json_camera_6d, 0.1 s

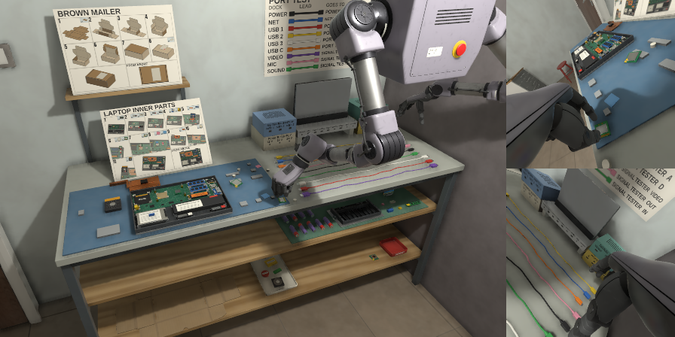R 724 -232 1633, 0 86 52, -58 -42 69, 96, tips 15 -12 123, 26 105 124, 5 106 125, -16 106 122, -40 102 103. L 109 98 1342, 0 85 52, 92 -20 33, 7, tips 15 -31 124, 22 -62 126, 5 -43 74, -11 -40 66, -27 -37 60. Base. Camera 814, 0 -86 -52
{"right": {"position": [0.724, -0.232, 1.633], "rotation": [-0.813, 0.298, -0.500, -0.582, -0.422, 0.695], "gripper": 0.096, "thumb": [0.015, -0.012, 0.123], "index": [0.026, 0.105, 0.124], "middle": [0.005, 0.106, 0.125], "ring": [-0.016, 0.106, 0.122], "little": [-0.040, 0.102, 0.103]}, "left": {"position": [0.109, 0.098, 1.342], "rotation": [-0.389, -0.480, 0.787, 0.921, -0.201, 0.333], "gripper": 0.007, "thumb": [0.015, -0.031, 0.124], "index": [0.022, -0.062, 0.126], "middle": [0.005, -0.043, 0.074], "ring": [-0.011, -0.040, 0.066], "little": [-0.027, -0.037, 0.060]}, "base": [0.000, 0.000, 0.000]}

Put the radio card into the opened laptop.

{"right": {"position": [0.723, -0.232, 1.633], "rotation": [-0.813, 0.298, -0.500, -0.582, -0.422, 0.695], "gripper": 0.096, "thumb": [0.015, -0.012, 0.123], "index": [0.026, 0.105, 0.124], "middle": [0.005, 0.106, 0.125], "ring": [-0.016, 0.106, 0.122], "little": [-0.040, 0.102, 0.103]}, "left": {"position": [0.109, 0.106, 1.349], "rotation": [-0.395, -0.478, 0.785, 0.919, -0.205, 0.338], "gripper": 0.007, "thumb": [0.015, -0.031, 0.125], "index": [0.022, -0.062, 0.126], "middle": [0.005, -0.043, 0.074], "ring": [-0.012, -0.040, 0.066], "little": [-0.027, -0.038, 0.059]}, "base": [0.000, 0.000, 0.000]}
